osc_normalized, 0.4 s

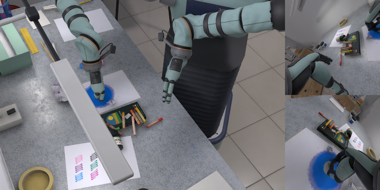R 493 -309 8, -21 -12 -97, 84 48 -24, 0, tips 15 36 91, 16 45 91, 5 38 53. L 458 -75 86, 0 0 -100, -100 0 0, 81, tips 13 10 103, 18 -89 104, 3 -89 105. Camera 1223 18 963, -62 -15 -77, -28 96 4

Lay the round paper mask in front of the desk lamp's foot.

[-0.016, -0.005, 0.024, -0.042, 0.087, 0.015, 1.00, 0.000, 0.000, 0.000, 0.000, 0.000, 0.000, 0.000, 0.000, 0.000, 0.000, 0.000, 0.000, 0.000, 0.000, 0.000, -1.00, 0.000, 0.000, 0.000, 0.000, 0.000, 0.000, 0.000, 0.000, 0.000]
